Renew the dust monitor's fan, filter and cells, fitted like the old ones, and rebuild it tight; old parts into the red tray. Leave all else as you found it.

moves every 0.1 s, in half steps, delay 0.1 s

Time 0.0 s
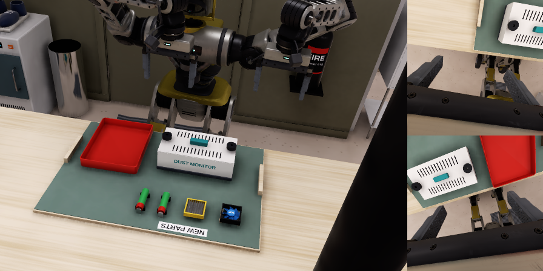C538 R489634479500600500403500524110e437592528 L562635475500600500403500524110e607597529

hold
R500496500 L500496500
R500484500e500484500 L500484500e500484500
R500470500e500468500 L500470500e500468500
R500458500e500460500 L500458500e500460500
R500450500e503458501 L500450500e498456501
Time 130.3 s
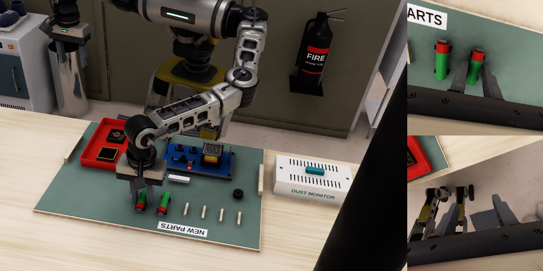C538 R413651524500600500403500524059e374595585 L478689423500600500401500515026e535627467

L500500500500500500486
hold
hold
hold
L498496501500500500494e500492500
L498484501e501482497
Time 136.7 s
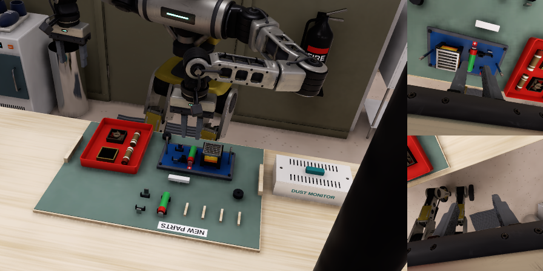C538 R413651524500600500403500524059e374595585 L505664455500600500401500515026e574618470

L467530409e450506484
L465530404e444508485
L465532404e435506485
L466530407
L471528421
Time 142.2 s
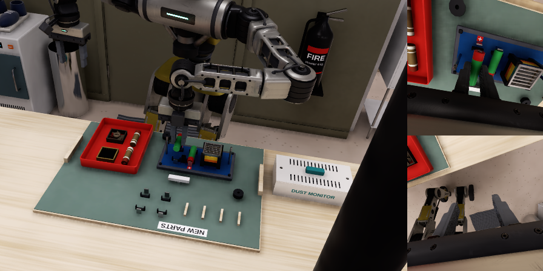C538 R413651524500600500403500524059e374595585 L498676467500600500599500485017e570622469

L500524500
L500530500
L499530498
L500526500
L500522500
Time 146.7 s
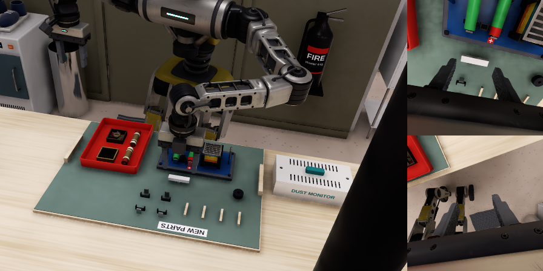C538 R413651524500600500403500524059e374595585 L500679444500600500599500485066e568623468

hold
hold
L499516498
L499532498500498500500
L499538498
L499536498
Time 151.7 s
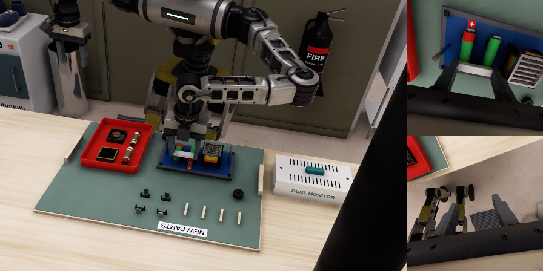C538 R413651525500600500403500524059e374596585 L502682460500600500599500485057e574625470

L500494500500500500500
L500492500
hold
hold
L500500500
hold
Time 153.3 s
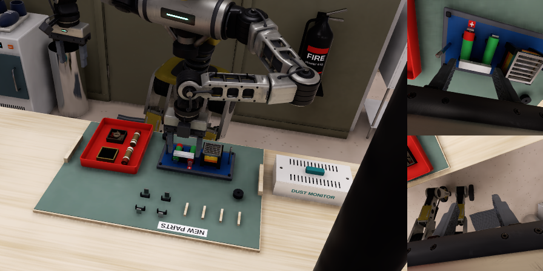C538 R413651524500600500403500524059e374595585 L503677461500600500599500485066e574623470

L502430499500496500500
L513440498500488500500
L527458496500472500500
L547480495500452500500
L565496493502434499496
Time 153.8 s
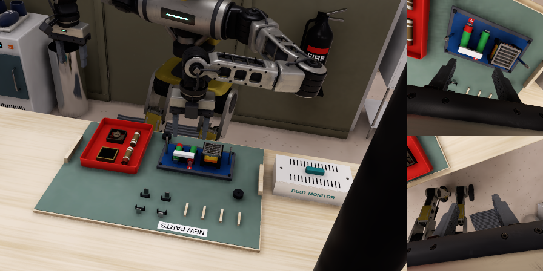C538 R413651524500600500403500524059e374595585 L509663460500600499600500507066e579618472

L582502491502420499500
L590506490500412500500
L592508489500408500500e574492553
L592506489500406500500
L592504489500408500500
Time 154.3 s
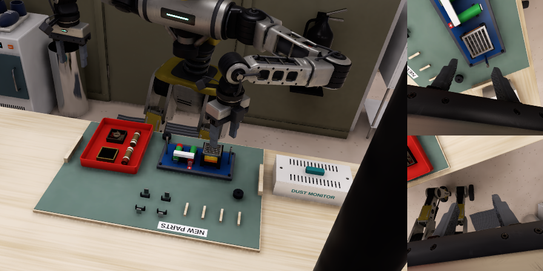C538 R413651524500600500403500524059e374596585 L533664457500600500561500579062e599617485

L592506489500408500500
L592506489500406500500
L592506489500408500500
L592506489500408500500
L592506489500408500500
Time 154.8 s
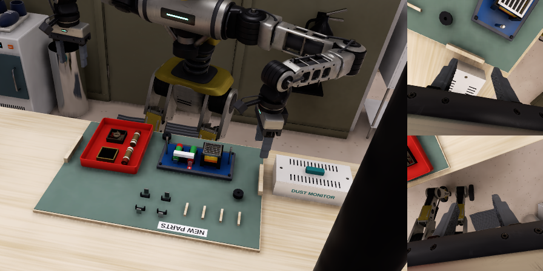C538 R413651524500600500403500524059e374596585 L559666454500600500476500597062e612616502

L592506489500408500500
L592504489500408500500
L590504490502408499500
L584506490500414500500e515498531
L573506491499426498500e510504526
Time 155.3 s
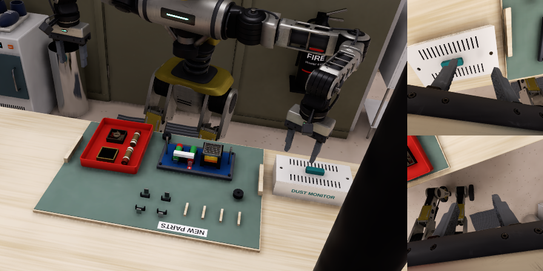C538 R413651524500600500403500524059e374596585 L584667451500600500410500544062e618614514

L557506495499444498500
L534508497500466500500
L517510498500482500500
hold
hold
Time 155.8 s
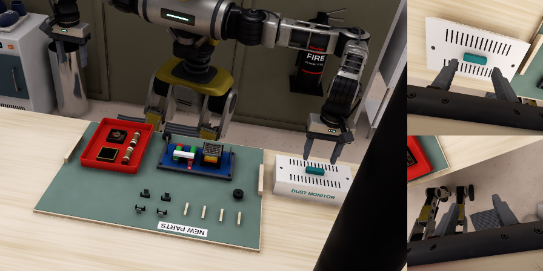C538 R413651524500600500403500524059e374596585 L593669450500600500401500514062e619614517

hold
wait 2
L499518498
L499534498500502500500
L499540498
L500538500
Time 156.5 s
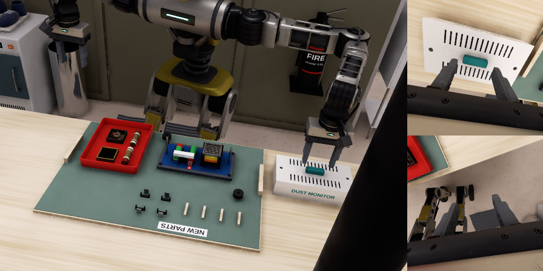C538 R413651524500600500403500524059e374596585 L593674449500600500401500515062e619614516

L500530500
L500520500
hold
hold
L500500500500502500482
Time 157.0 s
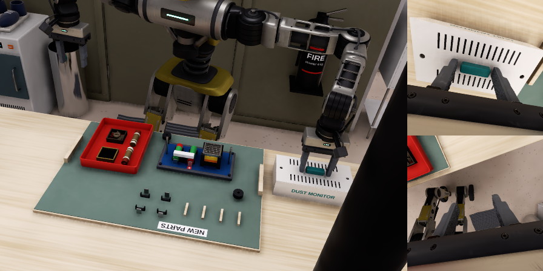C538 R413651524500600500403500524059e374596585 L593680449500600500401500515062e619614516

hold
hold
hold
hold
hold
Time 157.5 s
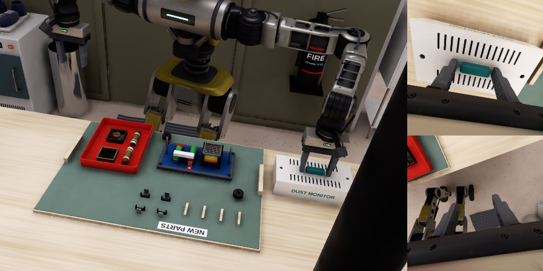C538 R413651524500600500403500524059e374596585 L593680449500600500401500516049e619614516

L500498500
L498484501500500500493
L496466500500498500504
L492444502
L483428502
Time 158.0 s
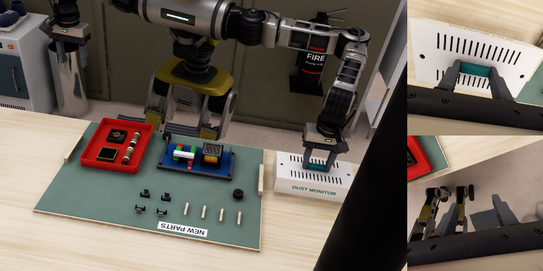C538 R413651524500600500403500524059e374596585 L592673449500600500401500515049e619614516

L466420503
L447422505
L427436509
L414454510
L406472512
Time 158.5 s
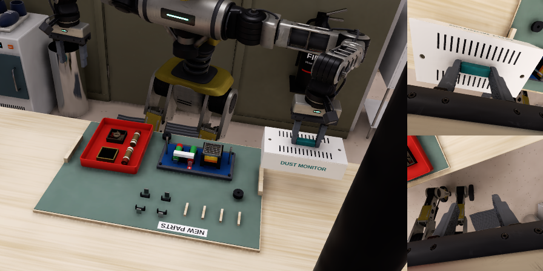C538 R413651524500600500403500524059e374596585 L576654451501600500401501515049e616614509

L401486512
L400494513
L400496513e463500442
Re501494502 L400496513e457496439
L400496513e451496439
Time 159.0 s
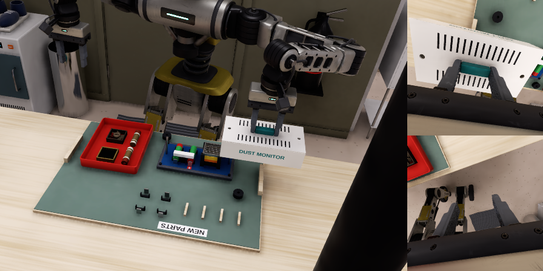C538 R413651524500600500403500524059e375595585 L548652455501600500401501515049e606615493

L400496513
L399496511
L401496512
L408496511
L425500510
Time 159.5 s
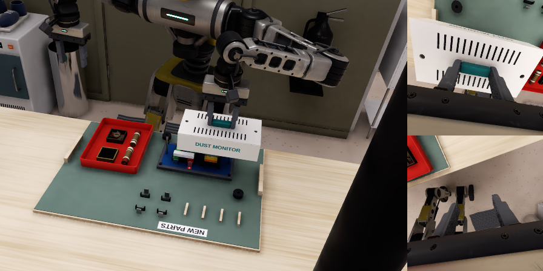C538 R413651524500600500403500524059e375595585 L520651459501600500401501515049e587615476

L444508507
L465516506
L483520502
L496514500
hold
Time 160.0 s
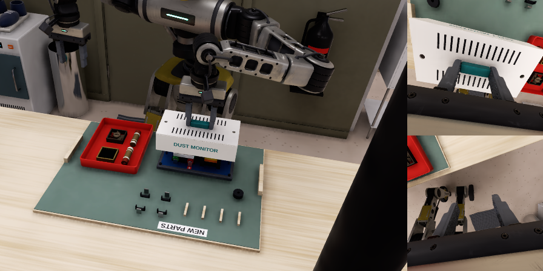C538 R413651524500600500403500524059e375595585 L512655460501600500401501515049e580616472

hold
hold
hold
L501512506
L501528511
L502536514501502502500
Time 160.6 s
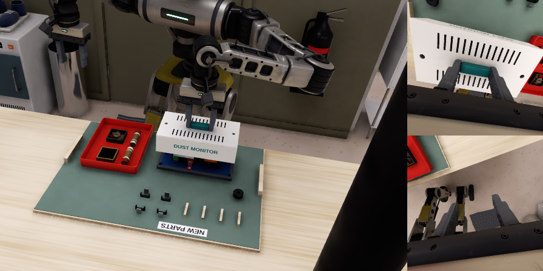C538 R413651524500600500403500524059e375595585 L512658461500600500401500515049e581618473

L503538516e510508506
L502538514
L503536510
L502532508
L500526504
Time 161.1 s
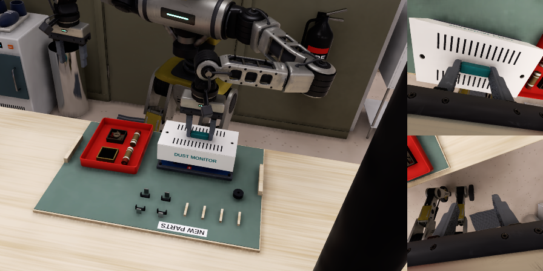C538 R413651524500600500403500524059e375595585 L513668464500600500401500516049e584621474

L499522503
L500518500
L500514500
L500510500
hold
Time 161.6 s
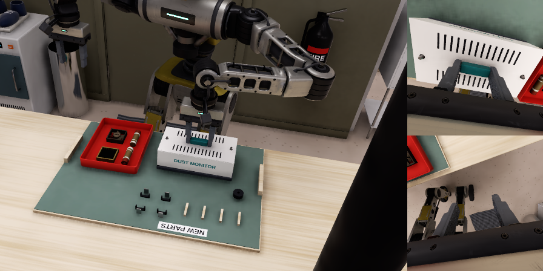C538 R413651524500600500403500524059e375595585 L512673464500600500401500516050e584623475

L500502500
hold
hold
R511504495500486500500 L500502500501500502512
R525510488500470500500 L500500500
R541514480500450500500 L500486500
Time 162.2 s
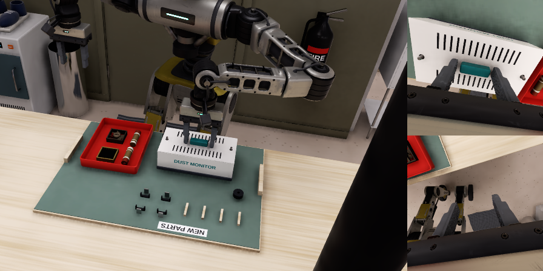C538 R416652523500600500401500513059e375594582 L513674465500600500401500516061e584623475

R557520475500432500478 L500468500
R568524470500418500500 L502448499500498500500
R572526465500412500500 L505434496500492500500
R574528464500410500500 L513442485500478500500
R577528465499408498500e537500411 L523460473500462500476
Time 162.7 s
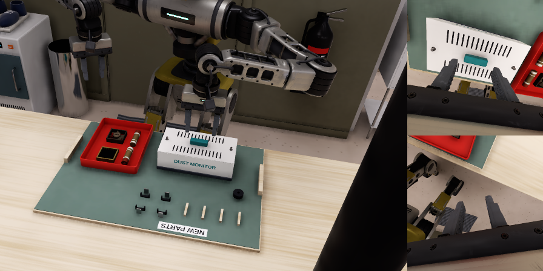C538 R434659514499600501420500440037e380591560 L514660463499600500400499508061e584618474

R577526465499408498500e541500416 L536484460502442499500e522488514
R575526466500408500500e544510417 L545506450500426500500
R574528464500408500500e547512422 L550520443500416500500
R574528464499408498500e553518426 L553524439500410500500
R575528466499408498500e556522431 L553524439500410500500
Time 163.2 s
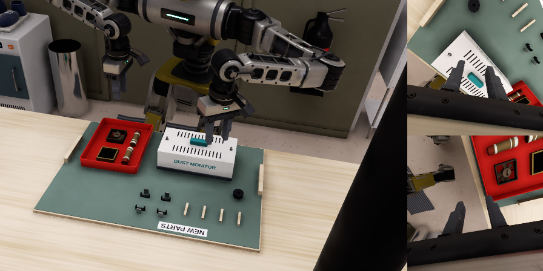C538 R455666505499600500497500400037e393594537 L526661449500600501420500440037e591617479

R575528466500408500500e559526434 L553526439500410500500
R574526464500408500500e562530439 L550534443500414500500
R574526464499408498500e565528446 L546544449500422500500
R575528466499408498500e564528454 L533554462500444500500
R573526467499410498500e567528459 L520560477499466498500
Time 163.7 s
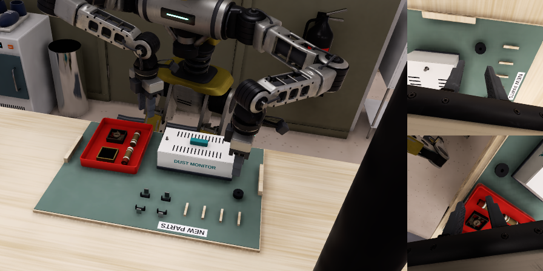C538 R476674495500600501576501434037e411602520 L539672434499600501482501402037e594620481

R564522471500420500500e560528467 L510552489497482499500
R550520476500436500500e549522477 L503534496498494501500
R532518484499458498500 L500516500
R516516492499476498500
R507510497
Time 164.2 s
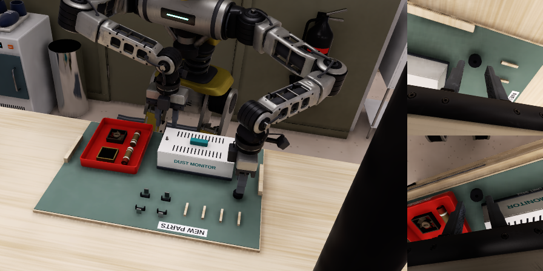C538 R488680489500600501598500481037e423608514 L540680433500600500490500401037e594622481

hold
hold
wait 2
R498516501498500501500 L500516500
R498532501 L500530500
R500536500 L500538500
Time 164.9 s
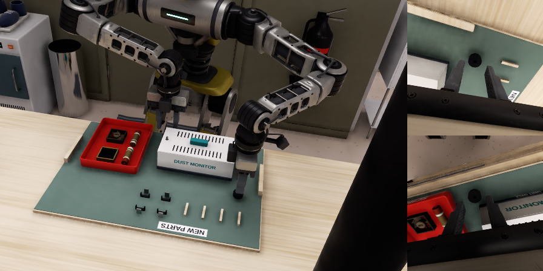C538 R489683489500600500598500482037e423610514 L540683433500600500490500401037e594623481

R499536498 L499536498
R500528500 L500528500
R498518501500500500476 L498518501499500498476
R498510501
L500502500500500500500
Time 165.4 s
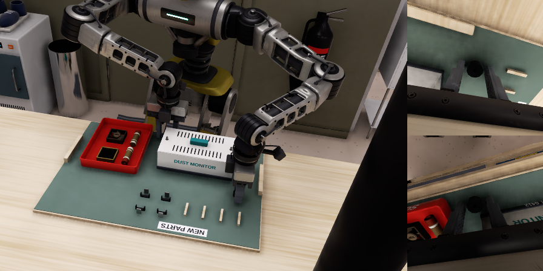C538 R488690489500600500598500482025e424614513 L540690433500600500490500401026e593626481

hold
R500500500 L502498499
R500488500 L500484500
R500470500 L498462501
R500448500e497464504 L499436507
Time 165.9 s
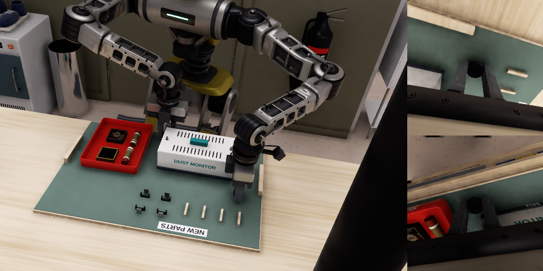C538 R489688489500600500598500482025e424612513 L540688433500600500490500401026e593625481

R500430500 L498416514500498500500
R500416500 L496408529500496500500
R500410500500498500500 L493410546500494500500
R502420490500488500500 L487436566502494499500
R503440479500476500500 L486466582502492499500e522484518
